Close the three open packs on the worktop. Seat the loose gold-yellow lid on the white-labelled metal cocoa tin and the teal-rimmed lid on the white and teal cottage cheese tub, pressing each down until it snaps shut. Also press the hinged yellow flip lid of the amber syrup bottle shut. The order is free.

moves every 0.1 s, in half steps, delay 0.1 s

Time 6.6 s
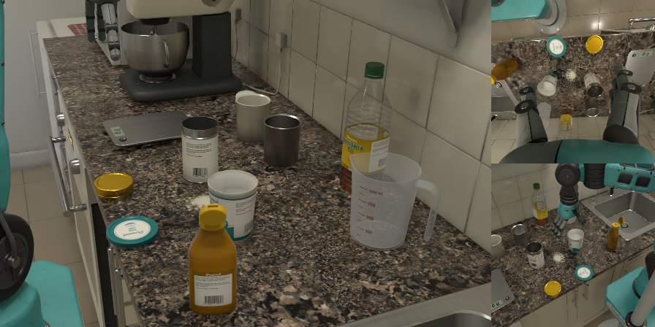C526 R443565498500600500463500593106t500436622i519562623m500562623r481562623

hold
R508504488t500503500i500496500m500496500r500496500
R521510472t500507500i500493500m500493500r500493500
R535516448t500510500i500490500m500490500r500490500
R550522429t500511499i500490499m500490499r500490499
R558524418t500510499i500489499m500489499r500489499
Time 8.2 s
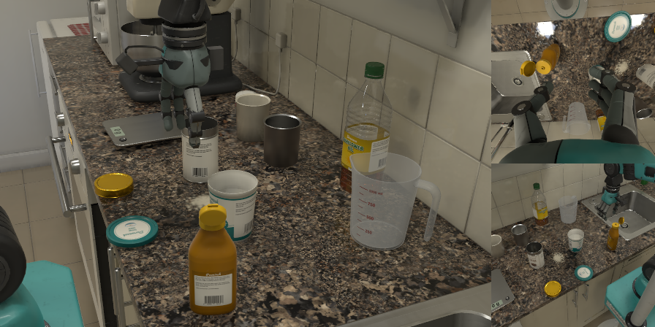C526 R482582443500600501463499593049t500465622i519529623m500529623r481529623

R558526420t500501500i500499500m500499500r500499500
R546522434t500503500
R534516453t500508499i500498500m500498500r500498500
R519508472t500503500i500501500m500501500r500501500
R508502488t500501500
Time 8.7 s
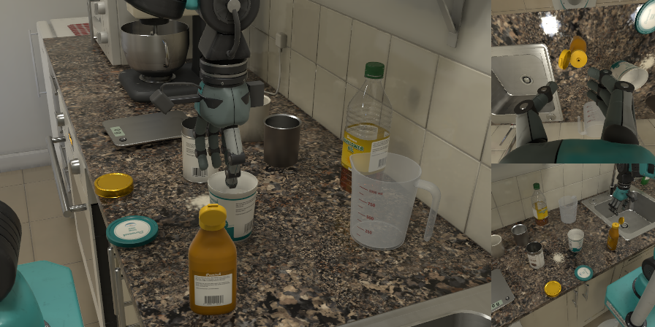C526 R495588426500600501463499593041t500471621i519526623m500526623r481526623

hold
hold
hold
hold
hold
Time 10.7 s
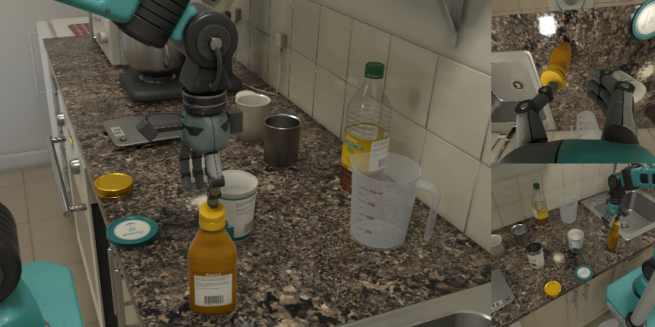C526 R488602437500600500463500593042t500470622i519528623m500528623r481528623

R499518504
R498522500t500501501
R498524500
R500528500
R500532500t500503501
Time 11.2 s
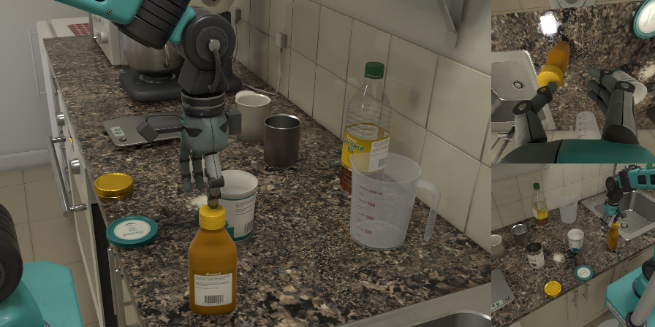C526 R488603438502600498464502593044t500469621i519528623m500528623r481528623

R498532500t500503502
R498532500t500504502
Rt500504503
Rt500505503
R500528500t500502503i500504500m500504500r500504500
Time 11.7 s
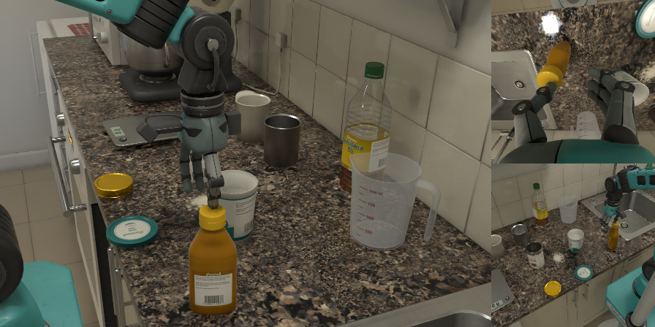C526 R488603438502600497464504593045t500468621i519528623m500528623r481528623

R500510500t500498503i500507500m500507500r500507500
R498492500t500494503i500510500m500510500r500510500
R496478503t500489502i500511500m500511500r500511500
R493468507t500486499i500512500m500512500r500512500
R483472518t500486498i500512500m500512500r500512500
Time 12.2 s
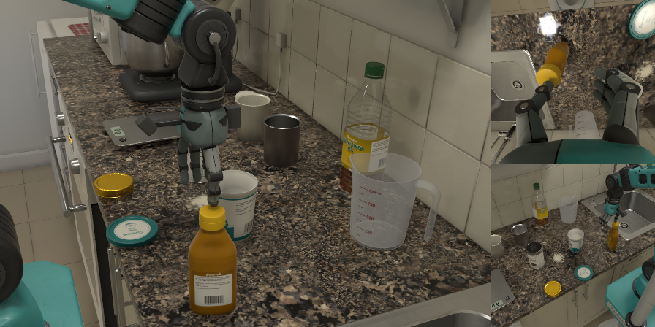C526 R487600439500600499463501593061t500462624i519538623m500538623r481538623

R473480530t500487498i500513500m500513500r500513500
R463492542t500487499i500512500m500512500r500512500
R457502551t500488500i500512500m500512500r500512500
R453512554t500489500
R455522551t500494501i500508500m500508500r500508500
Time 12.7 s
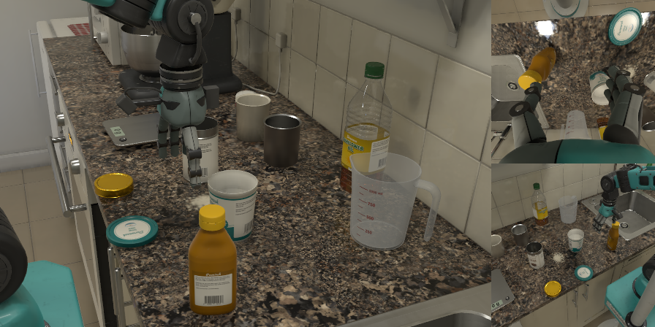C526 R478597449500600500463500593098t500444623i519556623m500556623r481556623

R456532549t500494499i500505500m500505500r500505500
R458540549
R455552551
R452564556
R450568558
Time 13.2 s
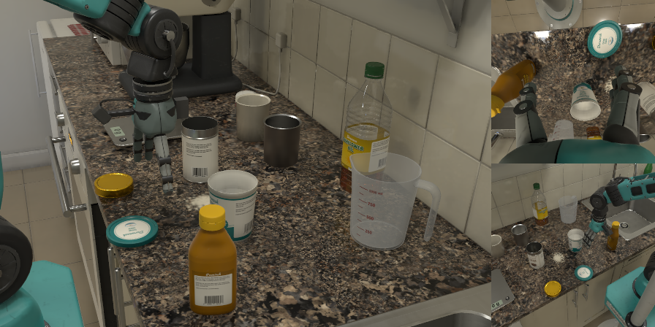C526 R465608463500600500463500593106t500437622i519563623m500563623r481563623

R448570559
R450572558
R455568551
R468554535
R482540522
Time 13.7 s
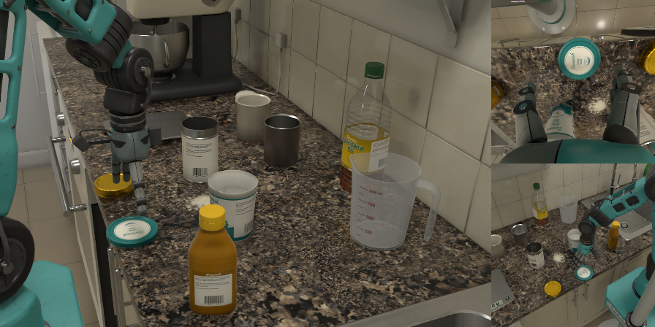C526 R452627478500600500463500593106t500437622i519563623m500563623r481563623

R494522509
hold
hold
R500500500
hold
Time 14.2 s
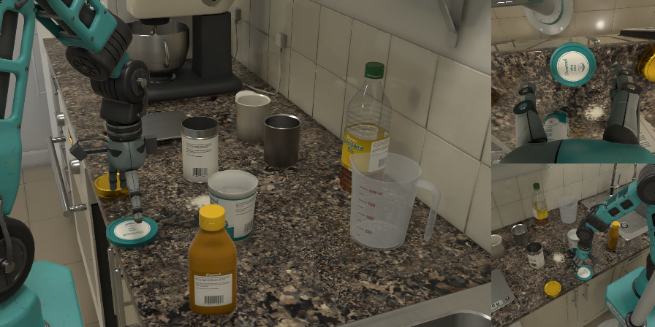C526 R450631479500600500463500593106t500436622i519563623m500563623r481563623

hold
hold
R500512500
R500528500
R500542500
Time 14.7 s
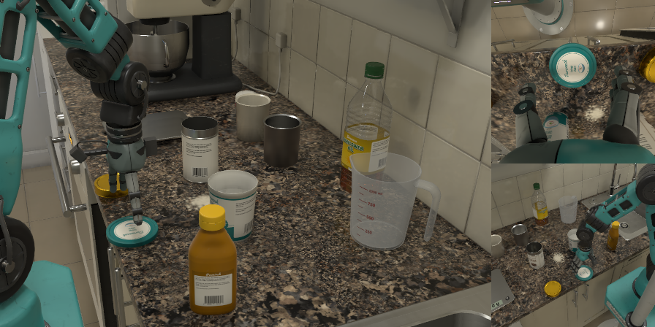C526 R450633479500600500463500593106t500436622i519563623m500563623r481563623

R500550500
R500550500
R500540500
R500528500
R500518500
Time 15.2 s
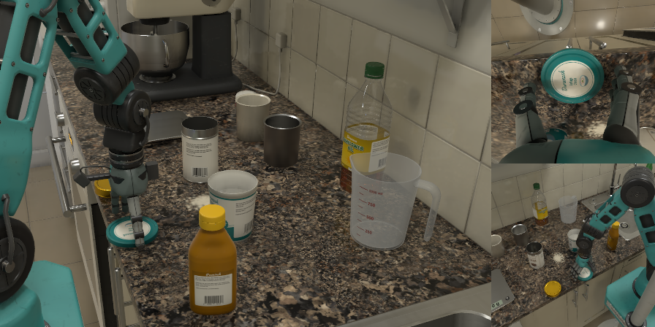C526 R450645479500600500463500593106t500436622i519563623m500563623r481563623

R500510500
hold
hold
Rt500504500i500497500m500497500r500497500
Rt500505500i500495500m500495500r500495500
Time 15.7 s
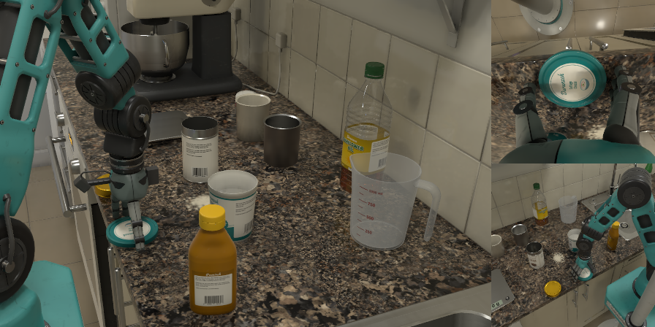C526 R450646479500600500463499593106t500436622i519563623m500563623r481563623

Rt500505500
Rt500505500i500495500m500495500r500495500
Rt500504500i500495500m500495500r500495500
Rt500504500i500495500m500495500r500495500
Rt500504500i500495500m500495500r500495500
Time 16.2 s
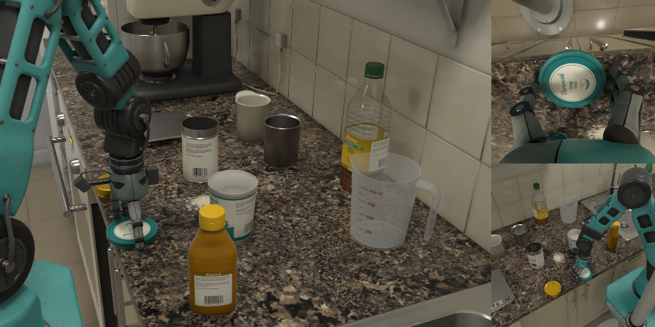C526 R450646479500600500463499593098t500443622i519556623m500556623r481556623

Ri500495500m500495500r500495500
Rt500498500i500495500m500500501r500495500
Rt500498500i500494500r500494500
Ri500494500r500494500
Ri500494500r500494500
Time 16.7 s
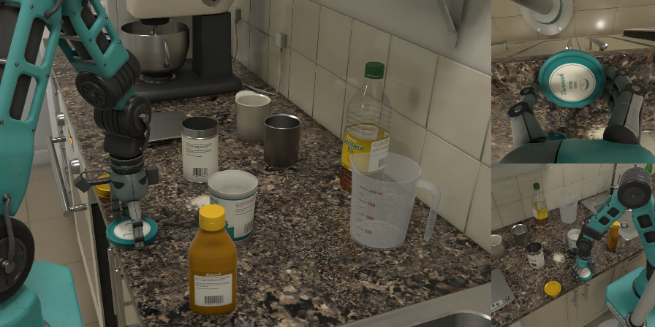C526 R450646479500600501463499593098t500442621i519550623m500555624r481550623

Ri500499500m500501499r500494500
Rt500511502i500496501m500497500r500496501
Rt500526503i500490501m500490502r500491501
Rt500539501i500482501m500483503r500484501
R500492500t500539499i500478500m500482502r500479500
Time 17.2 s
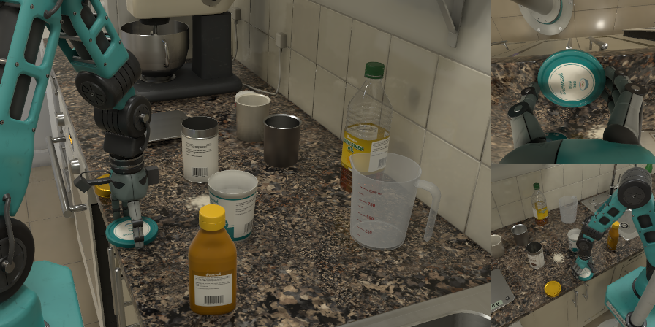C526 R450646479500600501463499593094t500445622i519549623m500553624r481548623

R502472500t500538498i500475500m500481502r500477500
R508452500
R516440501
R529436501t500538498
R537434501
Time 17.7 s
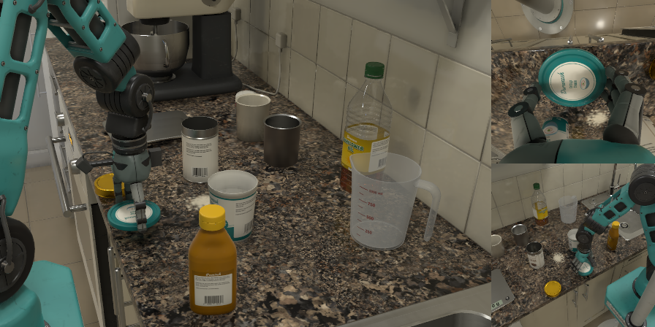C526 R453635480500600500463499593091t500446622i519549623m500552624r481547623

R545432502
R549432503
R551438502
R551450502
R553464502
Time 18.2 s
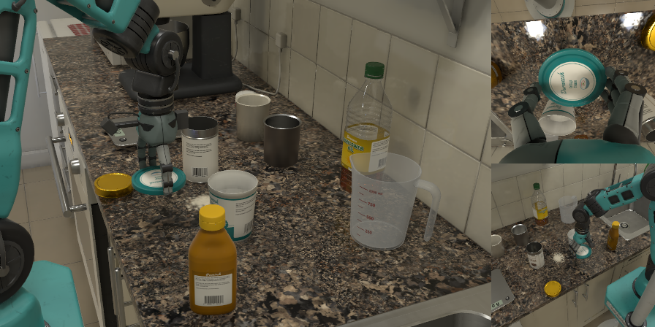C526 R466618480500600500463499593091t500446622i519549623m500552624r481547623

R556472504
R562480502
R570486503
R578490503
R584490504
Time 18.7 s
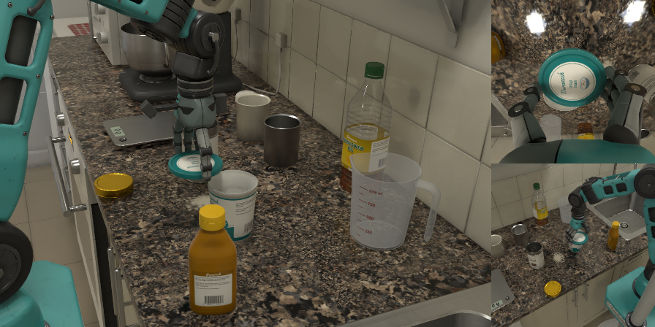C526 R483612481500600500463500593091t500446622i519549623m500552624r481547623

R578492505
R560494503
R535496501
R515498501
hold
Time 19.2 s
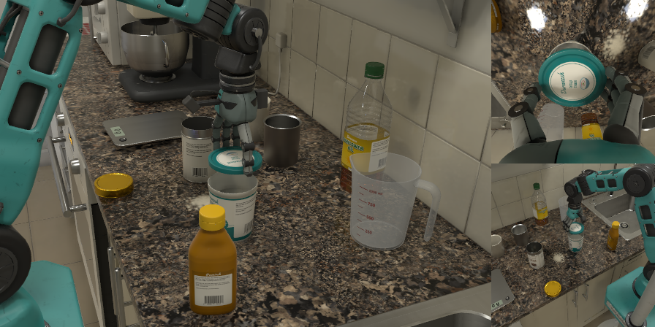C526 R499610482500600500463500593091t500446622i519549623m500552624r481547623

hold
hold
hold
hold
hold
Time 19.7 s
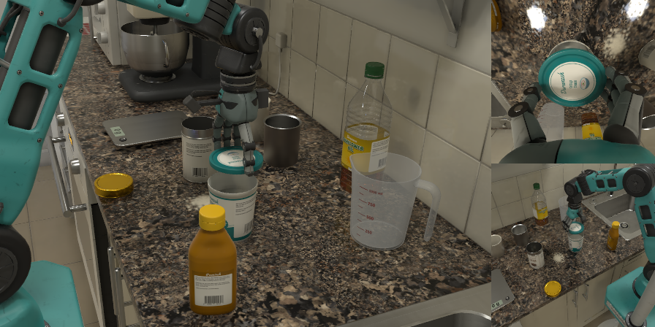C526 R499610482500600500463500593091t500446622i519549623m500552624r481547623

R495518497
R493536493
R493540495
R495536497
R498526500
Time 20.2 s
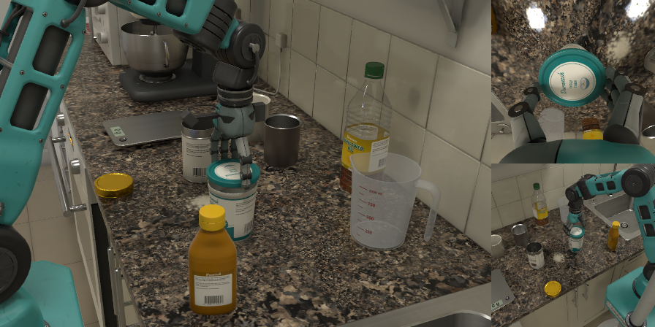C526 R498617481500600500463500593091t500446622i519549623m500552624r481547623

R500516500
R500510500
R500510500
R500512500
R500514500
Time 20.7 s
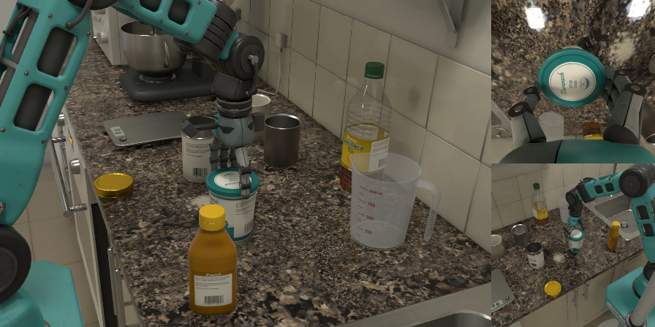C526 R497620481500600500463500593091t500446622i519549623m500552624r481547623

R500518500
R500522500
R500526500t500539498i500478500r500479500
R500528498
hold
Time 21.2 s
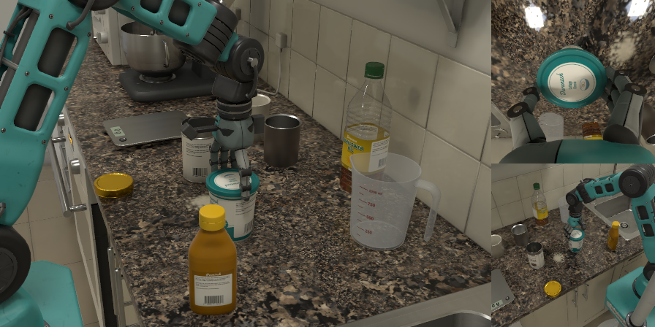C526 R498621481500600501463499593091t500446622i519548622m500551624r481547623

hold
R500512500t500529501i500483501m500487502r500485501
R500502500t500510502i500494501m500495501r500495501
R500502500t500499500i500500501m500501500r500501500
R500502500i500501500
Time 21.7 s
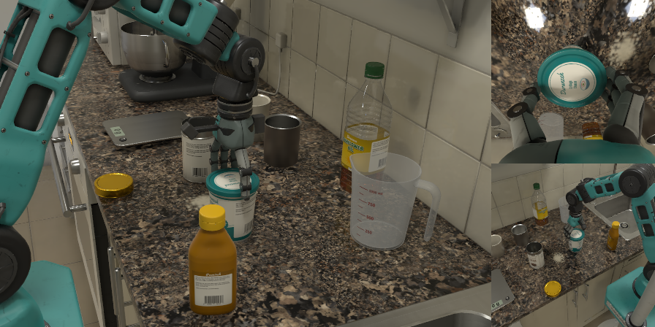C526 R498621481500600501463499593092t500445622i519550622m500552624r481548623

Rm500501500
Rt500499500i500501500r500500501
Rt500498500i500502500m500503500r500502500
R500498500t500495500i500508500m500507500r500508500
R498480500t500494500i500509500m500507500r500511500
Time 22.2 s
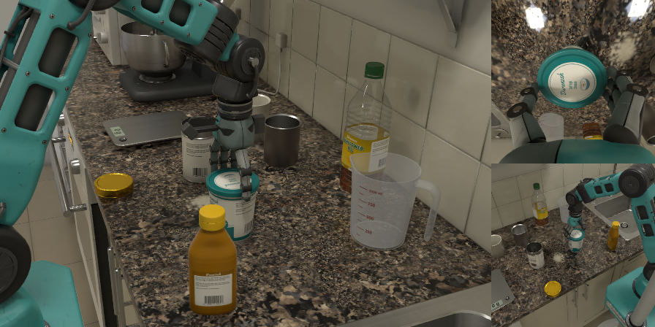C526 R498621481500600500463500593098t500442621i519552622m500555624r481550623

R498462500t500496500m500505499r500509500
R493456503i500503501m500502500
R485458509t500501501i500500501
R478468514m500499500
R473478517
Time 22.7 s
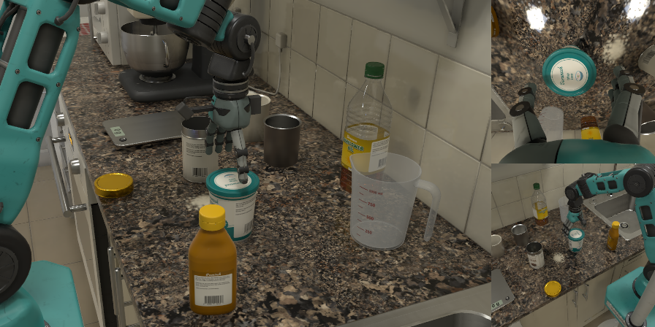C526 R495612482500600500463500593106t500438621i519561623m500562623r481560623

R466490523m500498500
R459500528
R444510537
R429518544
R422522550
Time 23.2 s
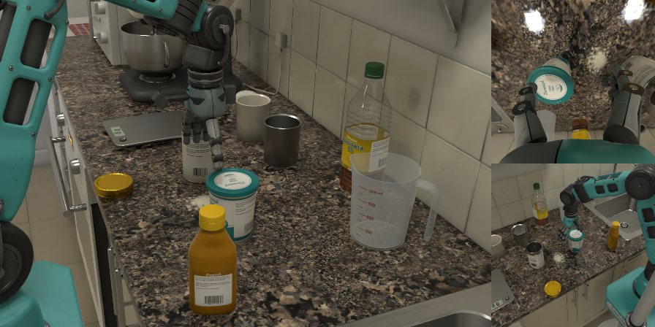C526 R483611490500600500463500593106t500439622i519560623m500560623r481560623

R419524554
R419526554
R416528553
R416528553
R417528555
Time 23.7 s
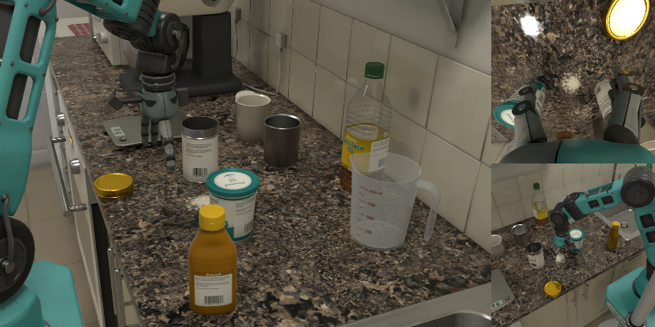C526 R460618504500600500463500593106t500439622i519560623m500560623r481560623

R419528554
R420530552
R426530549
R435528543
R453528529
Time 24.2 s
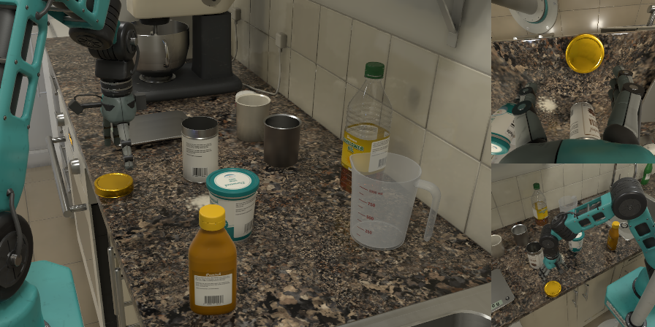C526 R439626518500600500463500593106t500439622i519560623m500560623r481560623

R475524517
R489516508
hold
R500502500
hold
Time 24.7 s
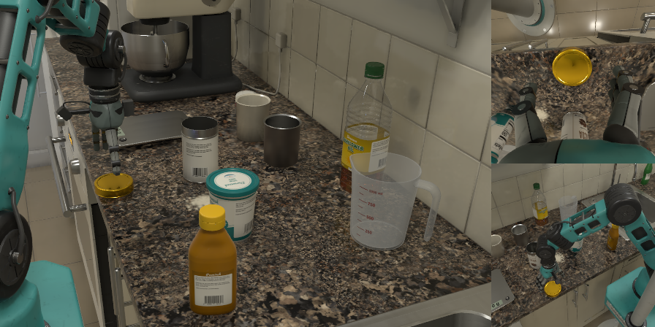C526 R433631522500600500463500593106t500439622i519560623m500560623r481560623

R500500500
hold
hold
R500514500t500503500i500497500m500497500r500497500
R502528498t500506502i500496501m500497501r500495501
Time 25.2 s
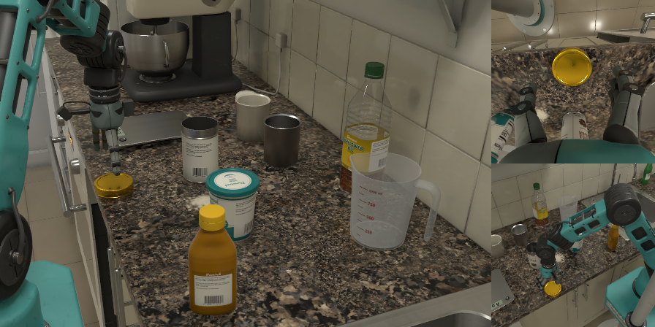C526 R433631522500600500463500593106t500439622i519560623m500560623r481560623

R502542498t500501500i500499500m500499500r500498501
R502548498t500502500i500499500m500499500r500498500
R500546500t500510502i500495501m500494501r500494501
R500538500t500499500i500501500m500501500r500500499
R500528500t500507502i500496501m500497501r500497501
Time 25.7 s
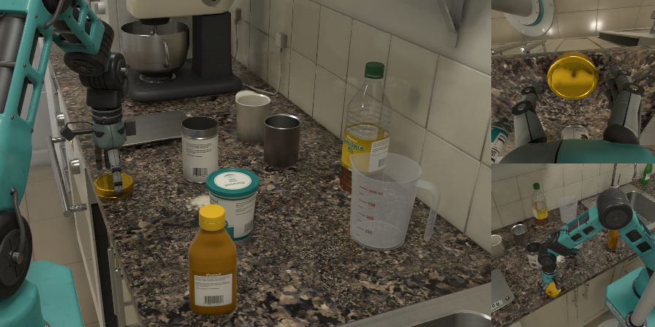C526 R434642521500600500463500593095t500445623i519556624m500555624r481554624

R500518500t500496498i500502499m500502499r500503499
R500510500t500497498
hold
hold
Rr500501500
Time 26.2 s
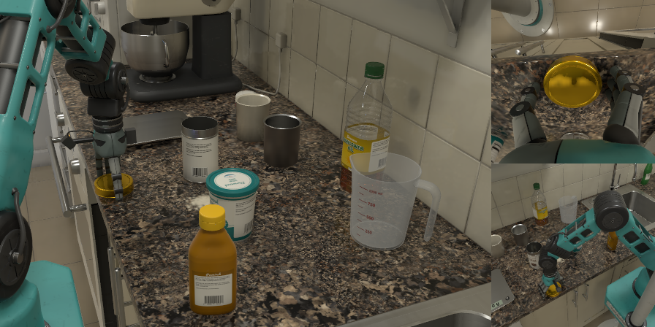C526 R434646521500600500463500593099t500443622i519557623m500556623r481556623

Rt500502500i500498500m500499500r500498500
Rt500506500i500495500m500495500r500494500
Rt500505500i500495500
Ri500495500m500496500r500495500
Rt500502500i500495500m500496500r500495500
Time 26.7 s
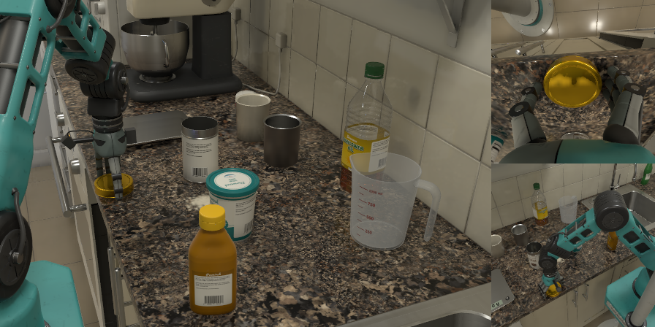C526 R434646521500600500463500593091t500447622i519552623m500552623r481551623

Rt500502500i500495500m500496500r500494500
Rt500502500i500495500m500496500r500494500
Rt500503500i500495500m500496500r500494500
Rt500503500i500495500m500496500r500494500
Ri500495500m500495500r500494500
